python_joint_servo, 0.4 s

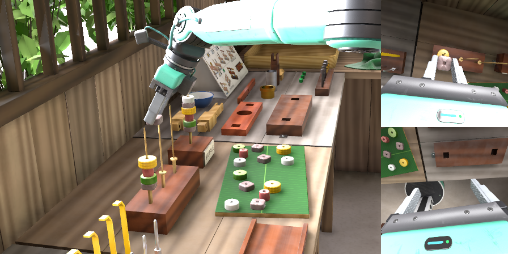R joints 103 73 -86 117 -79 103 -134, 471 -381 310, 0 0 -100, 0 -100 0, 110. L joints 107 39 -110 86 83 -59 -136, 765 239 257, 49 -6 -87, -12 -99 0, 30. Torso joints 600. Camera 476 1330 608, 18 -93 -32, -98 -17 -6
right.servo_j([1.799, 1.269, -1.495, 2.050, -1.374, 1.798, -2.335])
right.gripper.move(0.110)
left.servo_j([1.868, 0.689, -1.924, 1.505, 1.455, -1.027, -2.375])
left.gripper.move(0.030)
torso.move(0.600)

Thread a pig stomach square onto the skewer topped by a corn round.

left.servo_j([1.834, 0.642, -1.909, 1.410, 1.472, -1.016, -2.424])
left.gripper.move(0.028)
